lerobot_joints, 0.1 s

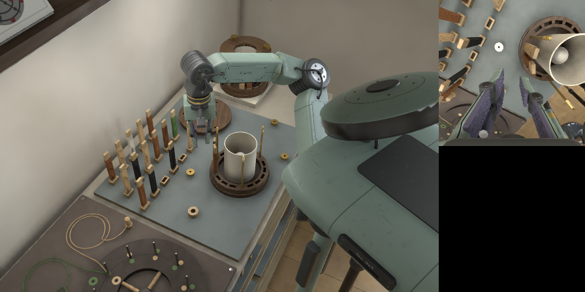R joints 42 118 -59 108 -52 107 -69, 565 141 1081, 0 0 -100, -53 -85 0, 24. Torso joints 600. Base. Camera -141 603 1916, 56 -42 -72, -60 -80 0
{"j1.pos": 42.2, "j2.pos": 117.7, "j3.pos": -59.0, "j4.pos": 108.1, "j5.pos": -52.3, "j6.pos": 107.0, "j7.pos": -68.7, "grip.pos": 20, "t1.pos": 600.3, "forward.pos": 0.0, "left.pos": 0.0, "turn_left.pos": 0.0}

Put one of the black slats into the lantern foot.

{"j1.pos": 31.0, "j2.pos": 119.2, "j3.pos": -64.9, "j4.pos": 100.8, "j5.pos": -55.0, "j6.pos": 105.9, "j7.pos": -54.3, "grip.pos": 20, "t1.pos": 601.8, "forward.pos": -0.1, "left.pos": -0.2, "turn_left.pos": 0.0}
